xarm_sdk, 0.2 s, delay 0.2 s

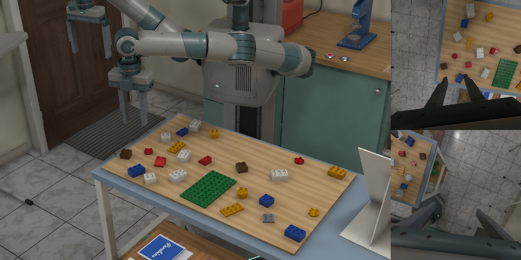R 421 -432 270, 0 0 -100, 0 -100 0, 128. L 649 -135 173, 0 1 -100, -10 100 0, 50. Base. Camera 1887 647 1009, -78 -36 -52, -41 91 -3
right.set_servo_cartesian([420.6, -432.2, 269.9, -179.9, 0.1, 0.0])
right.set_gripper_position(850)
left.set_servo_cartesian([648.6, -135.0, 173.1, 179.7, 0.2, -174.3])
left.set_gripper_position(332)
base.move(0.0, 0.0, 0.0)

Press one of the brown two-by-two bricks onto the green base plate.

right.set_servo_cartesian([420.5, -432.2, 269.9, -179.9, 0.1, 0.0])
left.set_servo_cartesian([633.4, -184.2, 79.9, 179.7, 0.2, -171.8])
base.move(0.0, -0.1, 0.0)
